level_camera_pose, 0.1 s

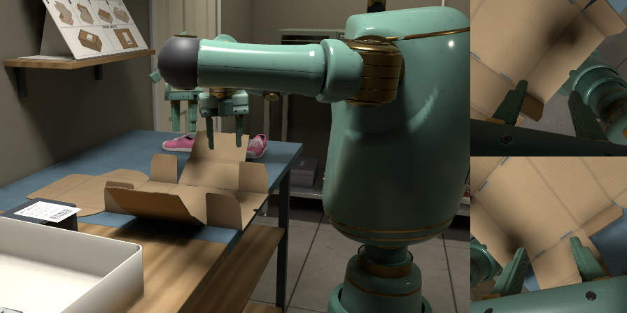R -136 307 1330, 0 98 -19, -72 14 68, 55. L -23 307 1170, 3 100 8, 99 -5 16, 55. Base. Camera 487, 0 28 96, 100 -1 0
R466577582500598481428514568055 L494577543503600508599495516055 B500500500

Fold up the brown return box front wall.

R464580582499599484418509557055 L500580546500600506600500500055
